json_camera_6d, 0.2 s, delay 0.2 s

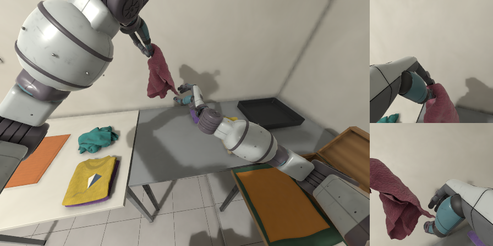R -31 -153 655, -77 -16 62, 42 -86 29, 38, tips 21 29 153, 30 87 155, 5 88 154. L -146 -299 507, 25 31 92, 64 66 -40, 0, tips 21 -52 153, 32 -68 156, 6 -54 151. Base. Head -10 42. Camera 1415, 0 -74 -67
{"right": {"position": [-0.031, -0.153, 0.655], "rotation": [-0.481, -0.484, -0.731, 0.417, -0.860, 0.295], "gripper": 0.038, "thumb": [0.021, 0.029, 0.153], "index": [0.030, 0.087, 0.155], "middle": [0.005, 0.088, 0.154]}, "left": {"position": [-0.146, -0.299, 0.507], "rotation": [0.728, -0.685, 0.031, 0.637, 0.658, -0.401], "gripper": 0.000, "thumb": [0.021, -0.052, 0.153], "index": [0.032, -0.068, 0.156], "middle": [0.006, -0.054, 0.151]}, "base": [0.000, 0.000, 0.000], "head": [-0.175, 0.734]}

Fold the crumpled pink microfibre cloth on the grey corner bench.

{"right": {"position": [-0.045, -0.164, 0.662], "rotation": [-0.481, -0.484, -0.731, 0.417, -0.860, 0.294], "gripper": 0.038, "thumb": [0.021, 0.029, 0.153], "index": [0.030, 0.087, 0.155], "middle": [0.005, 0.088, 0.154]}, "left": {"position": [-0.146, -0.299, 0.507], "rotation": [0.727, -0.686, 0.030, 0.637, 0.658, -0.401], "gripper": 0.000, "thumb": [0.026, -0.087, 0.136], "index": [0.028, -0.040, 0.143], "middle": [0.007, -0.049, 0.148]}, "base": [0.000, 0.000, 0.000], "head": [-0.176, 0.735]}
